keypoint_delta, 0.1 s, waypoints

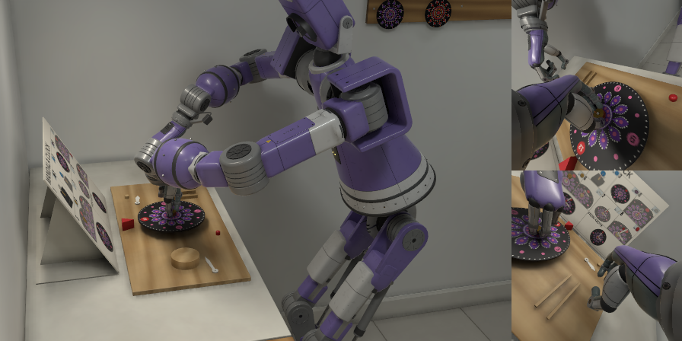R -239 835 1893, 0 100 0, -86 0 -51, 13, tips 17 27 106, 17 67 108, 6 44 74, -10 40 66. L -203 866 1694, 0 100 -1, -16 -1 -99, 17, tips 15 -31 124, 24 -63 125, 6 -63 124, -10 -42 56. Base. Camera 921, 1 40 92, 100 -3 0

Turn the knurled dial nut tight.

R499500500505500502497500498t500500500i500500500m500500501r500500501 L500500502493500518507500483t500491497i499506498m500503499r500501501 B500500500
